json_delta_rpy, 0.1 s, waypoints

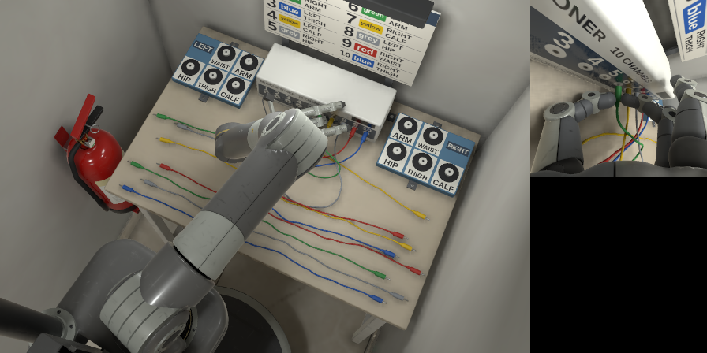R 717 16 49, 77 -43 -46, 9 -65 75, 7, tips 0 -17 158, 30 94 176, 0 14 161, -30 100 175. Base. Camera 61 -271 1470, 29 21 -93, 52 -85 -3

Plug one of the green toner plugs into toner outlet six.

{"arm": {"position": {"x": -1.3, "y": -4.0, "z": -3.2}, "rotation": {"roll": 0.1, "pitch": 0.3, "yaw": -0.4}, "grip": 0.12, "thumb": {"thumb_x": 0.0, "thumb_y": -5.0, "thumb_z": 0.0}, "index": {"index_x": 0.0, "index_y": 20.0, "index_z": -11.0}, "middle": {"middle_x": 0.0, "middle_y": 5.6, "middle_z": -1.0}, "ring": {"ring_x": 0.0, "ring_y": 17.8, "ring_z": -11.9}}, "base": {"forward": 0.2, "left": 0.0, "turn_left": 0.0}}
